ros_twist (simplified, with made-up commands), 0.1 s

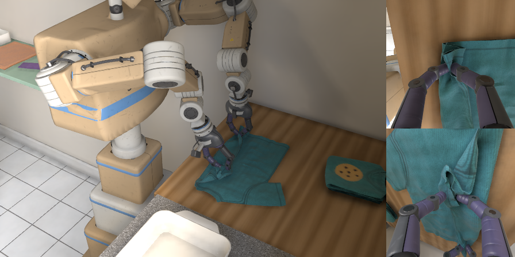R 388 -47 932, 39 15 -91, -91 18 -36, 16, tips 0 -15 146, 0 17 146. L 374 142 930, 2 21 -98, 99 -11 -1, 0, tips 0 7 147, 0 -9 147. Base. Camera 679 -906 1720, -34 74 -58, 91 42 0

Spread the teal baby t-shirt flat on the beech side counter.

right_twist: {linear: {x: 0.004, y: 0.001, z: -0.001}, angular: {x: 0.00, y: 0.00, z: 0.00}}
right_gripper: {position: 0.008}
right_thumb: {thumb_x: 0.000, thumb_y: 0.015, thumb_z: 0.000}
right_index: {index_x: 0.000, index_y: -0.011, index_z: 0.000}
left_twist: {linear: {x: 0.000, y: 0.000, z: 0.000}, angular: {x: 0.00, y: 0.00, z: 0.00}}
left_gripper: {position: 0.000}
left_thumb: {thumb_x: 0.000, thumb_y: 0.000, thumb_z: 0.000}
left_index: {index_x: 0.000, index_y: 0.000, index_z: 0.000}
cmd_vel: {linear: {x: 0.000, y: 0.000}, angular: {z: 0.00}}
